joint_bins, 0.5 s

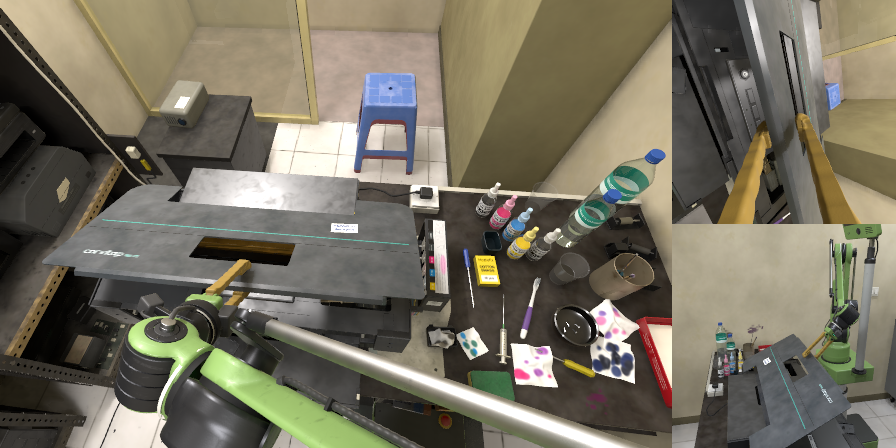R joints -70 1 124 -42 76 -15, 391 461 371, 68 1 -74, 74 0 68, 32. Torso joints 205. Camera 179 242 958, 50 9 -86, 11 -99 -4

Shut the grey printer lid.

119 139 153 117 132 137 165 128
